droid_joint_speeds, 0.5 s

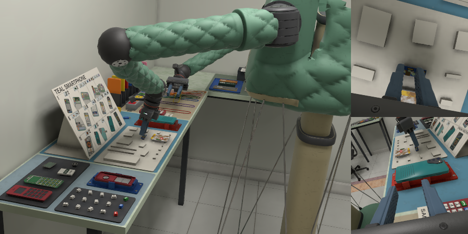R joints 39 76 -75 112 152 -46 70, 545 -303 118, 0 94 -33, 100 1 0, 40. L joints 83 32 -122 120 50 -65 103, 586 60 40, 23 0 -97, 0 -100 0, 19. Torso joints 831. Base. Camera 93 1714 723, 20 -92 -33, -97 -23 7

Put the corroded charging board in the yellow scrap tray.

[0.00, 0.00, 0.00, 0.00, 0.00, 0.00, 0.00, 0.64, -0.02, 0.01, 0.00, -0.02, 0.00, 0.03, -0.02, 0.83, 0.000, 0.000, 0.000, 0.000]
